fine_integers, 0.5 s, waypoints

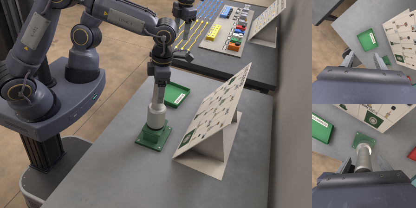R 496 2 229, 0 0 -100, 47 -88 0, 80. L 458 335 312, 0 0 -100, 79 -62 0, 60. Base. Camera 715 -659 747, -25 73 -64, 92 38 8
49632,232,22876,-30428,-7676,-54,7971,45811,33506,31160,28203,13752,-22,6034,0,0,0

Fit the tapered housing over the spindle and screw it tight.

49445,-1177,33557,-30322,-8109,-69,7971,45827,33508,31152,28204,13755,-21,6034,1,6,1
